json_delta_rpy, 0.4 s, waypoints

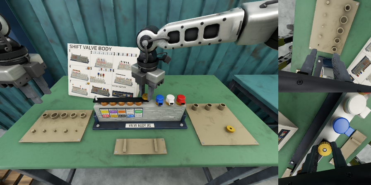R 443 -83 155, 0 0 -100, -77 -63 0, 29. L 435 274 204, 1 1 -100, 99 -12 0, 36. Base. Head -8 40. Camera 123 -12 441, 76 -10 -64, -13 -99 0

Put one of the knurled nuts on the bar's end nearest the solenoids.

{"right": {"position": {"x": 1.0, "y": 0.7, "z": -4.1}, "rotation": {"roll": -0.1, "pitch": 0.0, "yaw": -48.8}, "grip": 0.17}, "left": {"position": {"x": 1.0, "y": 0.4, "z": -0.2}}, "base": {"forward": 0.0, "left": 0.1, "turn_left": 0.0}}
